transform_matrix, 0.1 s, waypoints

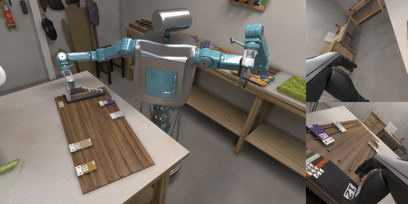R 174 -616 99, 0 0 -100, 75 67 0, 69, tips 15 4 124, 21 89 125, 5 89 125. L 314 411 450, 0 0 -100, -100 0 0, 96, tips 15 12 123, 21 -106 124, 4 -106 125. Base. Camera 1277 176 937, -79 -15 -59, -23 97 5
right matrix: -0.666 0.746 0.000 0.174 0.746 0.666 -0.003 -0.616 -0.002 -0.002 -1.000 0.099; gripper: 0.069; thumb: 0.015 0.004 0.124; index: 0.021 0.089 0.125; middle: 0.005 0.089 0.125
left matrix: 0.000 -1.000 -0.001 0.314 -1.000 0.000 -0.003 0.411 0.003 0.001 -1.000 0.450; gripper: 0.096; thumb: 0.015 0.012 0.123; index: 0.021 -0.106 0.124; middle: 0.004 -0.106 0.125
base: 0.000 0.000 0.000

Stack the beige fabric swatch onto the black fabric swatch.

right matrix: -0.670 0.742 0.001 0.206 0.742 0.670 0.001 -0.588 0.000 0.001 -1.000 0.106; gripper: 0.070; thumb: 0.015 0.005 0.124
left matrix: 0.000 -1.000 0.000 0.315 -1.000 0.000 0.000 0.411 0.000 0.000 -1.000 0.450
